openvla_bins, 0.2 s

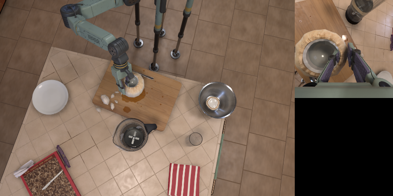R -115 -48 1230, 4 70 72, -76 49 -43, 21. Camera 1335, 0 -23 -97

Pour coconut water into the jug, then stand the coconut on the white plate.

128 127 122 128 128 128 23
